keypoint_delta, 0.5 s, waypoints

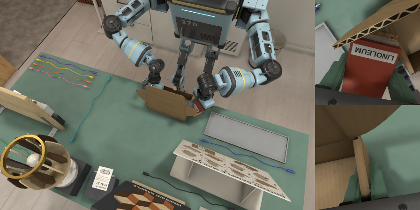R -100 1026 567, -23 80 -56, -93 0 37, 9. L 164 942 481, 0 100 -1, -42 1 91, 56. Base. Camera 1913, -5 88 47, 100 6 0

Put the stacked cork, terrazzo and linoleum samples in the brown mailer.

R500502501495499500503499497 L412499542471500468528500530
